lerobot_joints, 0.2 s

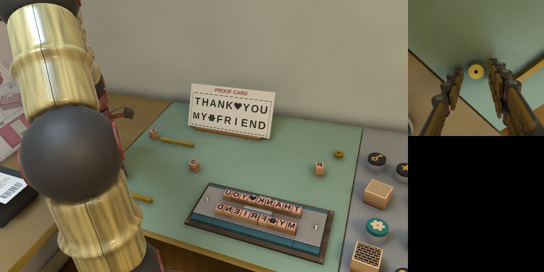R joints -24 7 33 97 0 43 -98, 503 210 34, -1 0 -100, -85 -53 0, 39. Torso joints 135. Base. Camera -248 -199 675, 81 14 -57, 10 -99 -11
{"j1.pos": -23.8, "j2.pos": 6.7, "j3.pos": 32.9, "j4.pos": 97.0, "j5.pos": 0.1, "j6.pos": 43.5, "j7.pos": -98.0, "grip.pos": 30, "t1.pos": 135.0, "forward.pos": 0.0, "left.pos": 0.0, "turn_left.pos": 0.0}

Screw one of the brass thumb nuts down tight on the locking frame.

{"j1.pos": -23.8, "j2.pos": 7.3, "j3.pos": 33.5, "j4.pos": 96.9, "j5.pos": 0.1, "j6.pos": 42.3, "j7.pos": -98.0, "grip.pos": 30, "t1.pos": 135.0, "forward.pos": 0.2, "left.pos": 0.1, "turn_left.pos": 0.0}
